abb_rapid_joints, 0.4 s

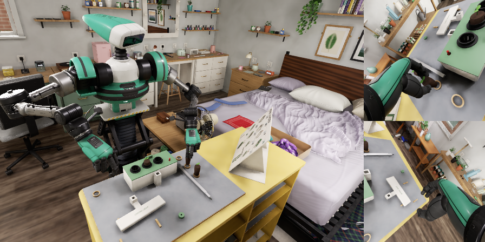R joints 73 68 -62 100 84 -63 -1, 534 -286 1075, 0 -1 -100, 87 50 -1, 41, tips 14 19 124, 24 75 126, 6 75 125, -10 40 66, -22 39 59. L joints 24 52 -38 118 43 -61 17, 448 160 903, 1 0 -100, -86 51 -1, 23, tips 15 -26 124, 24 -64 126, 7 -65 125, -9 -40 60, -20 -39 55. Torso joints 328. Base. Camera 1116 -424 1583, -69 54 -48, 59 80 6
T_ROB_R: MoveAbsJ [72.6,67.9,-62.3,99.5,84.1,-63.3,-0.5], vmax, fine, tool0;
T_ROB_R: g_MoveTo 40.6;
T_ROB_R: Set_thumb [14.4,19.1,124.2];
T_ROB_R: Set_index [24.0,74.5,125.6];
T_ROB_R: Set_middle [5.9,74.9,125.2];
T_ROB_R: Set_ring [-9.7,39.9,66.0];
T_ROB_R: Set_little [-21.7,39.4,59.4];
T_ROB_L: MoveAbsJ [23.7,52.0,-38.0,117.6,43.4,-60.6,16.5], vmax, fine, tool0;
T_ROB_L: g_MoveTo 23.1;
T_ROB_L: Set_thumb [15.1,-26.2,124.4];
T_ROB_L: Set_index [23.7,-63.6,125.9];
T_ROB_L: Set_middle [6.5,-65.1,125.4];
T_ROB_L: Set_ring [-9.4,-40.2,60.3];
T_ROB_L: Set_little [-20.5,-39.4,54.5];
Set_torso [327.6];
Set_base [0.0,0.0,0.0];

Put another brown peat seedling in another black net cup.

T_ROB_R: MoveAbsJ [72.7,67.9,-62.2,99.5,84.2,-63.4,-0.6], vmax, fine, tool0;
T_ROB_R: g_MoveTo 40.8;
T_ROB_R: Set_thumb [14.6,19.4,124.2];
T_ROB_R: Set_ring [-9.7,39.8,66.0];
T_ROB_R: Set_little [-21.5,39.4,59.5];
T_ROB_L: MoveAbsJ [34.2,52.3,-35.4,124.4,51.1,-73.9,20.4], vmax, fine, tool0;
T_ROB_L: g_MoveTo 8.1;
T_ROB_L: Set_thumb [16.2,-39.4,121.3];
T_ROB_L: Set_index [22.4,-56.3,123.7];
T_ROB_L: Set_middle [6.4,-59.1,123.4];
T_ROB_L: Set_ring [-10.4,-40.2,57.3];
T_ROB_L: Set_little [-20.5,-39.4,52.5];
Set_torso [326.6];
Set_base [0.0,0.1,0.0];
